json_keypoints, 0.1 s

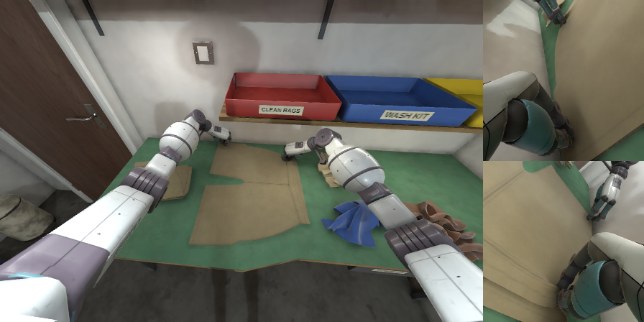R 855 -200 821, 34 0 -94, 16 99 5, 0, tips 23 60 151, 29 79 153, 7 54 151. L 958 194 825, 41 -2 -91, -8 100 -5, 0, tips 21 -56 153, 31 -66 156, 5 -59 154. Base. Head 6 46. Camera 181 8 1469, 70 7 -71, 10 -100 0
{"right": {"points": [814.0, -199.4, 934.1, 853.7, -209.6, 820.9, 856.9, -189.9, 822.0], "thumb": [23.3, 59.9, 150.6], "index": [29.4, 78.7, 153.3], "middle": [7.3, 54.2, 151.3]}, "left": {"points": [908.6, 195.6, 933.9, 957.2, 203.8, 824.0, 958.7, 183.8, 825.0], "thumb": [21.0, -55.7, 153.1], "index": [30.7, -65.7, 155.9], "middle": [5.3, -58.7, 153.6]}, "base": [0.0, 0.0, 0.000], "head": [0.098, 0.797]}

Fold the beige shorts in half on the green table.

{"right": {"points": [815.5, -200.4, 929.3, 854.8, -211.9, 816.0, 858.1, -191.8, 817.0], "thumb": [26.0, 83.9, 138.0], "index": [29.0, 60.7, 147.3], "middle": [7.2, 49.8, 148.8]}, "left": {"points": [906.0, 195.7, 933.2, 953.7, 204.8, 823.0, 955.2, 184.4, 823.9], "thumb": [25.3, -88.2, 137.0], "index": [28.5, -39.5, 144.1], "middle": [6.8, -49.7, 148.6]}, "base": [-0.1, 0.0, 0.000]}
